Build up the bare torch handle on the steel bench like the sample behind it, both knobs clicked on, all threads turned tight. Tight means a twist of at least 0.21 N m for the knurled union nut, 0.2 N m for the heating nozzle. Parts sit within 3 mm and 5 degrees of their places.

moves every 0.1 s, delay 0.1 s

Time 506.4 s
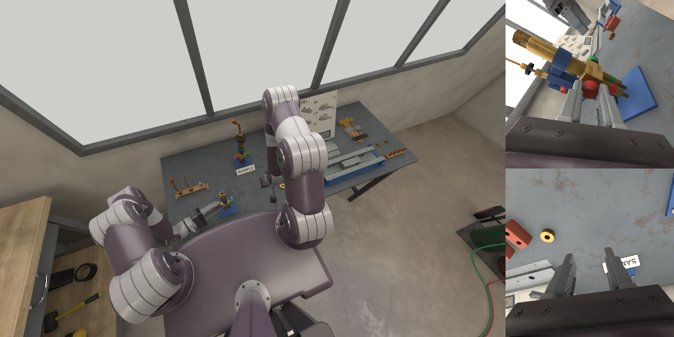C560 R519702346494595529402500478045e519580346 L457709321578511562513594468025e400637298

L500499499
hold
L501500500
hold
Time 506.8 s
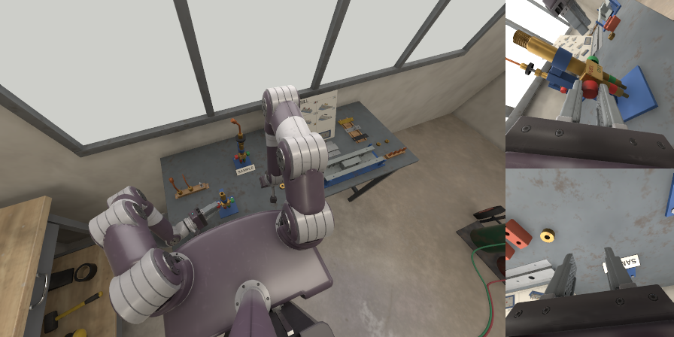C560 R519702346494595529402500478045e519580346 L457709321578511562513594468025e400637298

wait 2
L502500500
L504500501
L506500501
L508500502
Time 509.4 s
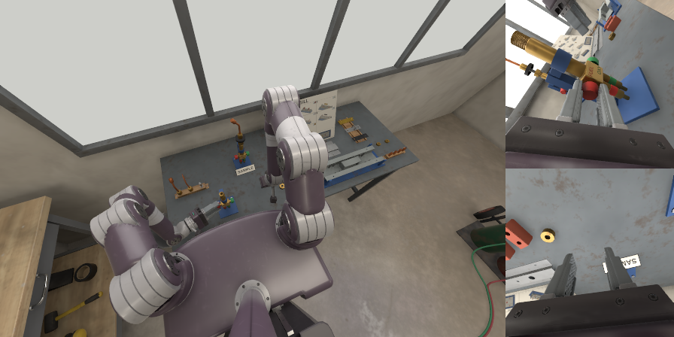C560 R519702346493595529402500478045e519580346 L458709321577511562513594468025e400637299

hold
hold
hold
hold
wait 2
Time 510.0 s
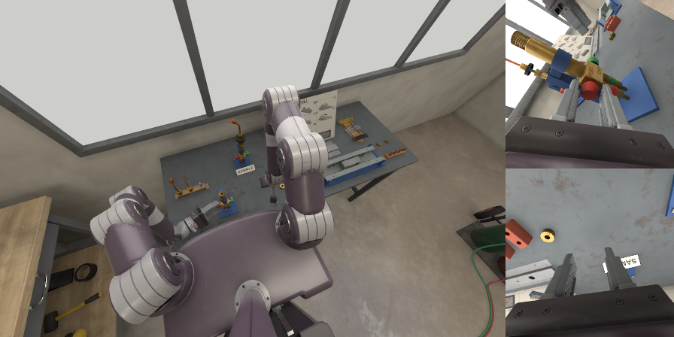C560 R519702346494595529402500478045e519580346 L458709321577511562513594468045e400637299

hold
hold
hold
hold
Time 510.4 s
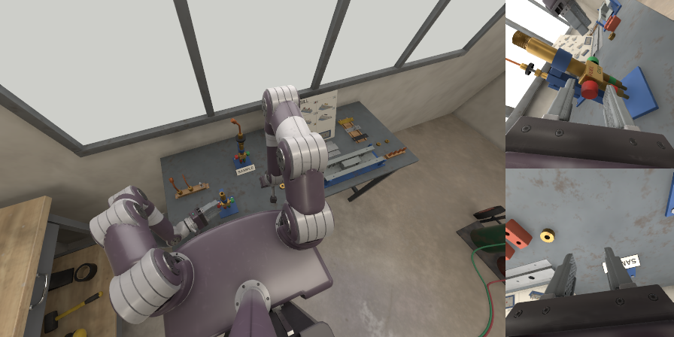C560 R519702346494595529402500478045e519580346 L458709321577511562513594468045e400637299

L501500500
L502500500
L502499500
hold
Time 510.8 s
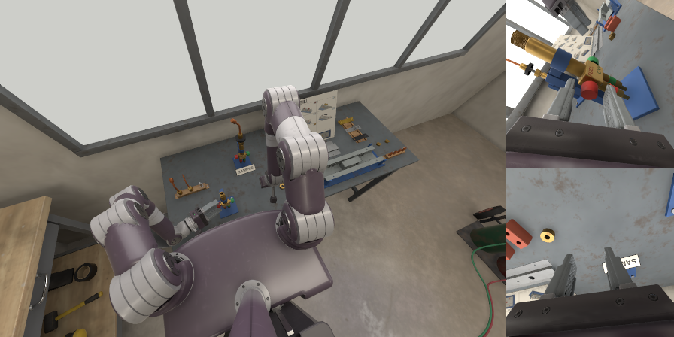C560 R519702346494595529402500478045e519580346 L458709321577511562513594468045e401637299

hold
L488500494500501500493
L476500491500501502500
L471500498501500512500
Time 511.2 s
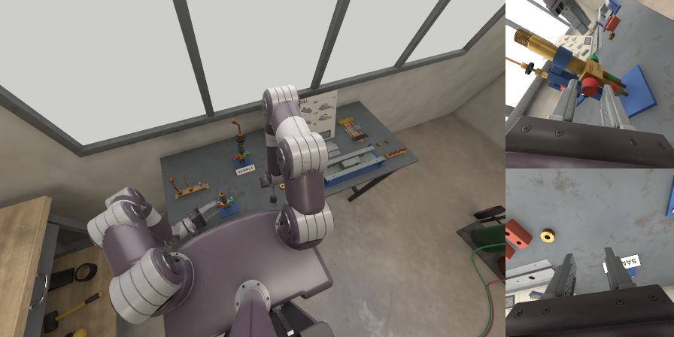C560 R519702346493595529402500478045e519580346 L453709319578512562511594468038e395636295

L473499509501500523500
L479498518500501531500
L484498525499502536500
L487498526497504538500
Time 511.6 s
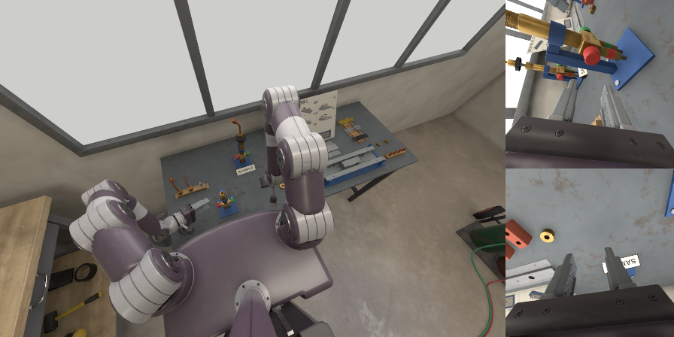C560 R519702346494595529402500478045e519580346 L442708328563548560463587468038e396616300

L487497525496506538500
L485496524494508537500
L484496524493509536500
L483496525491511536500
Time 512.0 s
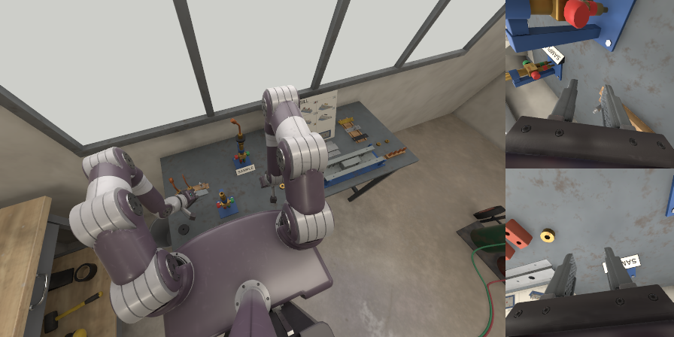C560 R519702346494595529402500478045e519580346 L435707339533581548419551470038e414593310

L482497525489513534500
L482501526487513533500
L483506526487513530500
L489512519490509519500
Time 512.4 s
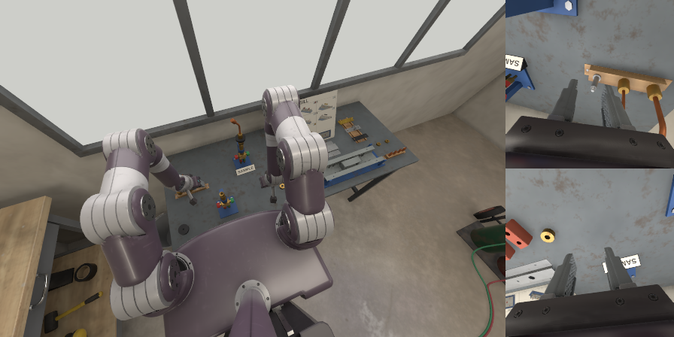C560 R519702346494595529402500478045e519580346 L429708349503595530402509481038e431586314

L495516511495504509500
L497511505
L498503501500500501500
hold
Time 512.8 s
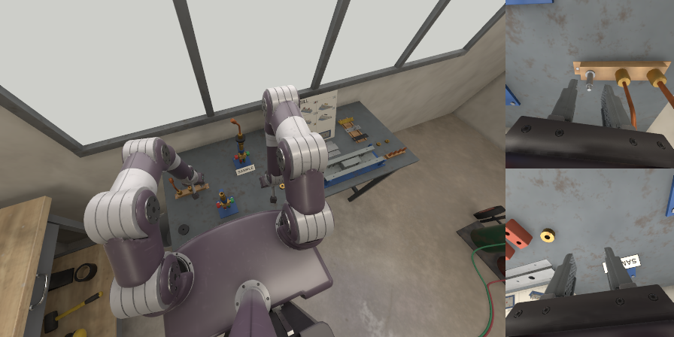C560 R519702346493595529402500478045e519580346 L428712352496597526401500484038e435592312

L499499500
hold
hold
hold
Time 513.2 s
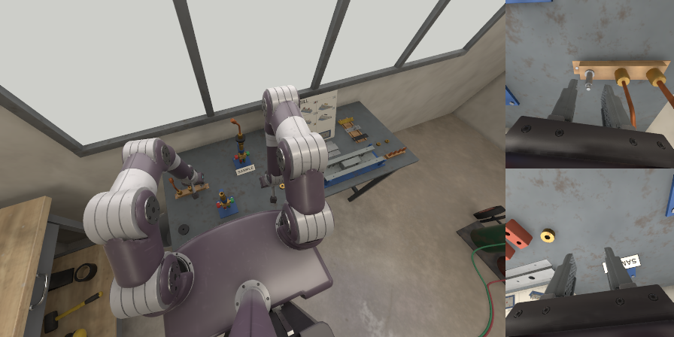C560 R519702346493595529402500478045e519580346 L428712353496597526401500484038e435592312

L499499499
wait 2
L500500499
hold
L500503500
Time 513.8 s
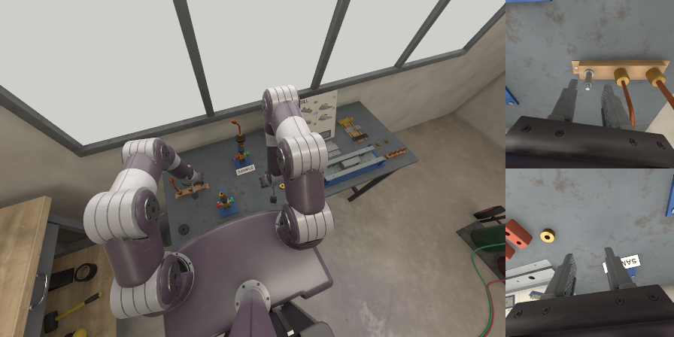C560 R519702346493595529402500478045e519580346 L427712353496597526401500484038e434592312

L500510501
L500515503
L501516504
L501515503
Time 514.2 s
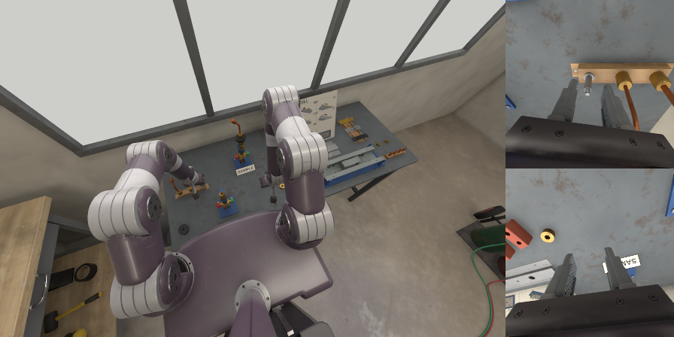C560 R519702346493595529402500478045e519580346 L428718354496597525401500484038e434598314

L500514502
L500509502
L500503500
L500500499
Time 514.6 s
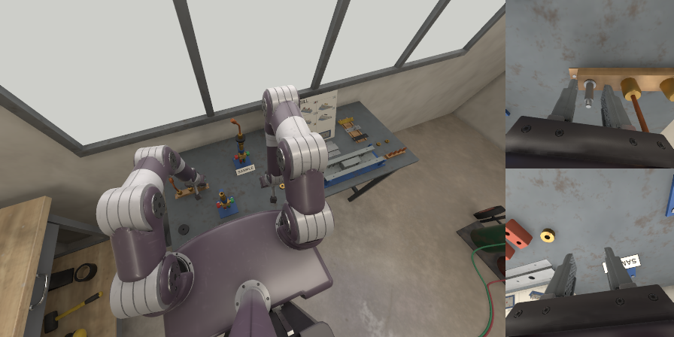C560 R519702346493595529402500478045e519580345 L428723355496597525401500484038e434603315

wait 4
L501499499
hold
hold
hold
L500499499500500500462
hold
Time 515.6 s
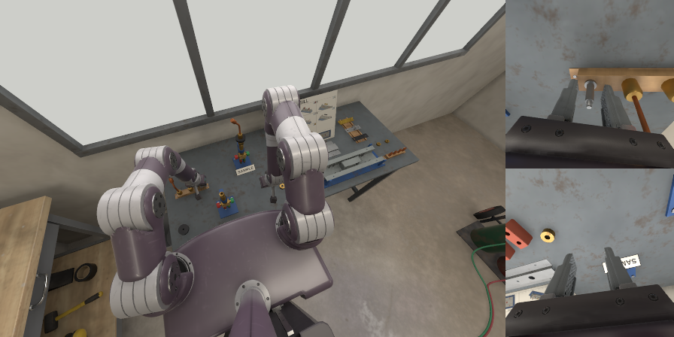C560 R519702346493595529402500478045e519580346 L428723355496597526401500484038e434603315

hold
hold
hold
hold
L500488498
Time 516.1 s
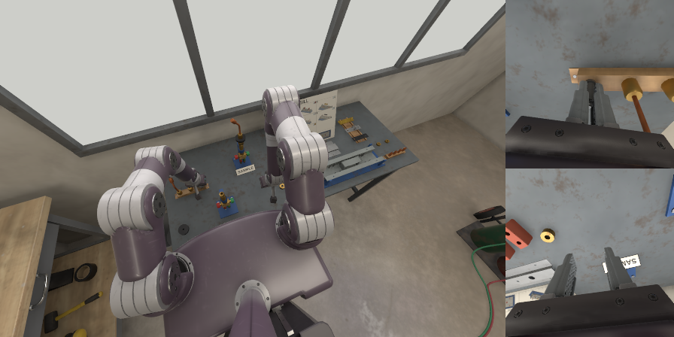C560 R519702346493595529402500478045e519580345 L428722355496597525401500484011e434603315

L502476497
L508470492499499500500
L514466487497499499500
L522462480496499498500
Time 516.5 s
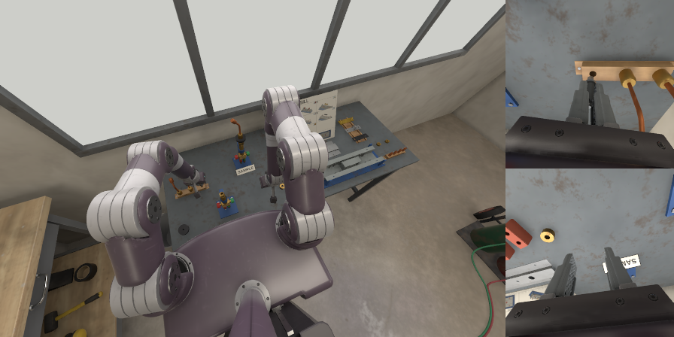C560 R519702346493595529402500478045e519580346 L431711353496597524401500483011e437591312

L528459476495498498500
L531458473495498498500
L532458472496499499500
L531459473
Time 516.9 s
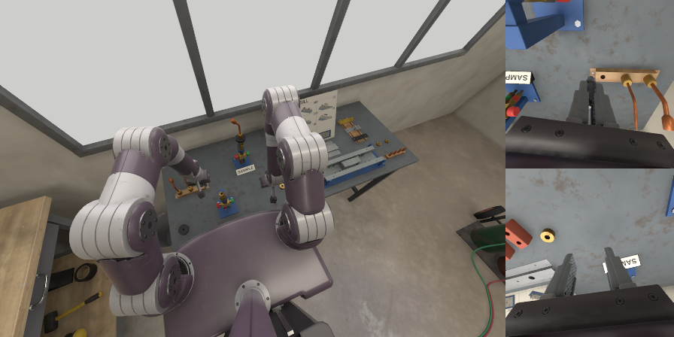C560 R519702346493595529402500478045e519580345 L445690341498598519402501481011e445572304

L531460473499499500500
L532460472501500501500
L532461472502501502500
L530464474503501502500
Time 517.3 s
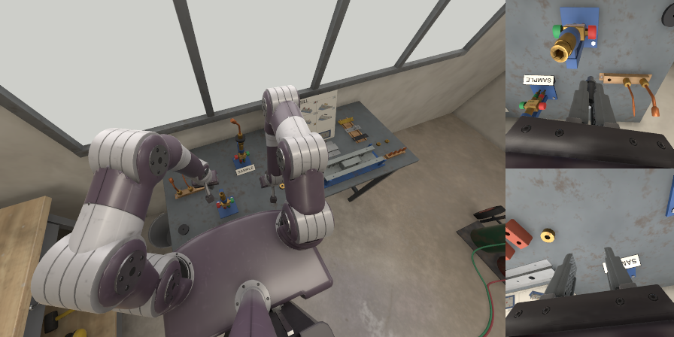C560 R519702346493595529402500478045e519580346 L457674331496598521402500481011e453558285

L527470477504501501500e509481463
L518489483503502500500e507492483
L510507491
L505509497
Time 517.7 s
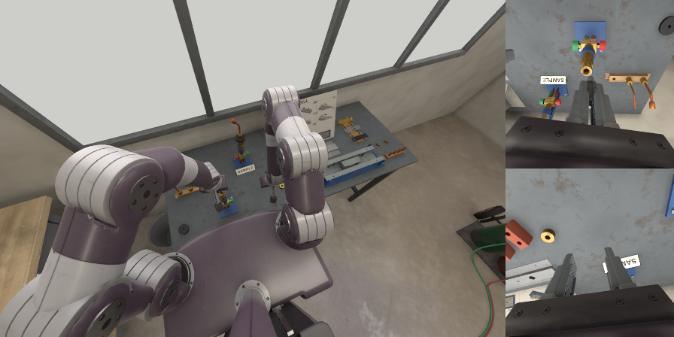C560 R519702346493595529402500478045e519580346 L465669324495597525401500483011e456554276

L501503499
hold
L500499498501500500500
hold
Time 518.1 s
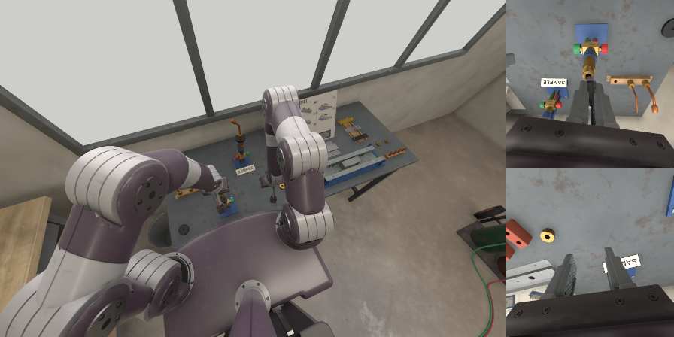C560 R519702346493595529402500478045e519580346 L466670324495597526401500483011e456555276

hold
hold
L501500499
L503500500
L503500500
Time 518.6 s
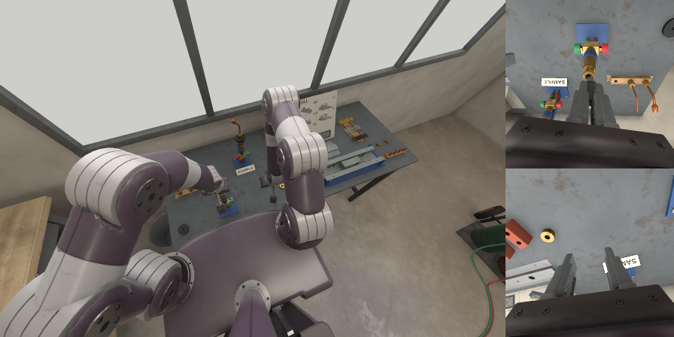C560 R519702346493595529402500478045e519580346 L466670324495596526401500483011e457555276

L501501499
L499501499
L499501500
L500501499
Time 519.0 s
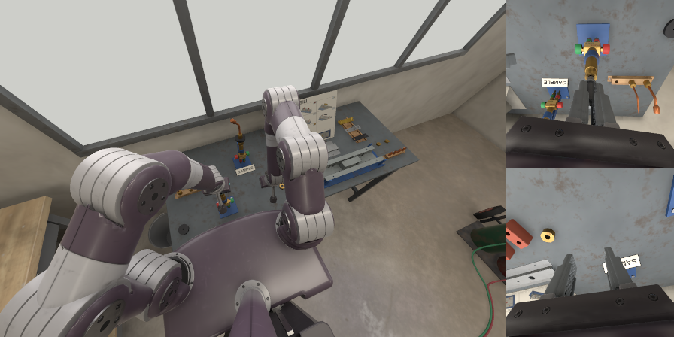C560 R519702346493595529402500478045e519580346 L466671325496597526401500483011e457556276

L500501498
L500502499500500500500
L500502499
L500502498
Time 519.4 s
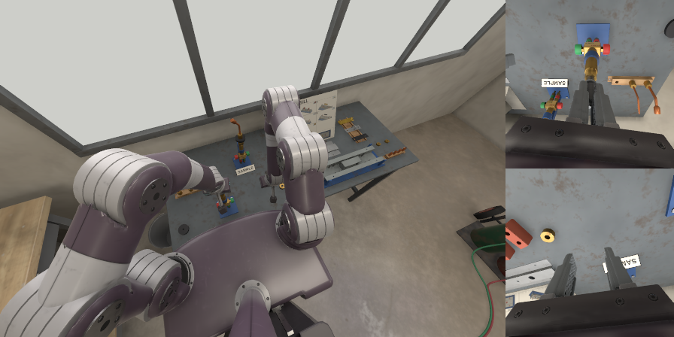C560 R519702346493595529402500478045e519580346 L466672325495597526401500483011e457557277

L500502498
L500503499
L500504499
L499504499
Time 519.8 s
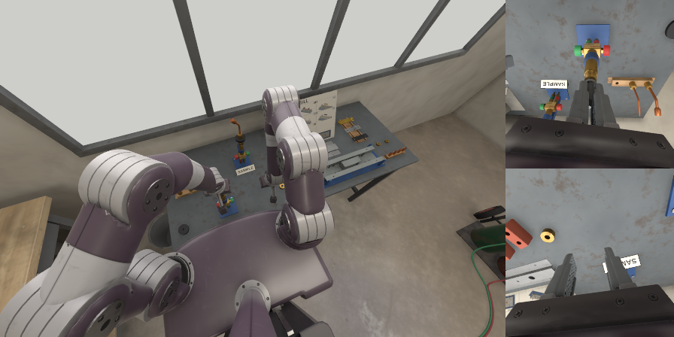C560 R519702346493595529402500478045e519580346 L466674325495597526401500483011e457559277

L500504498
L500502499
L500499499
hold
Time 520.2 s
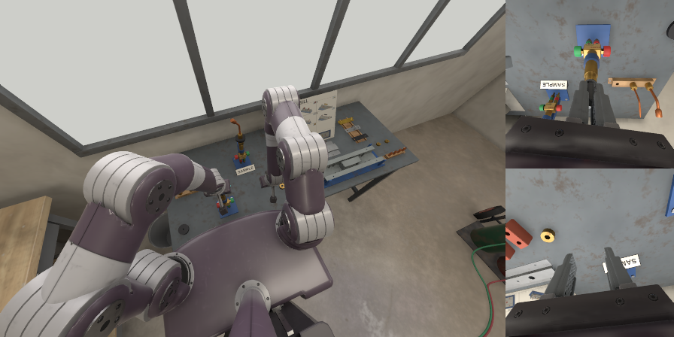C560 R519702346493595529402500478045e519580346 L466675325496597526401500483011e457559278

hold
hold
hold
hold
L500499499500500500523
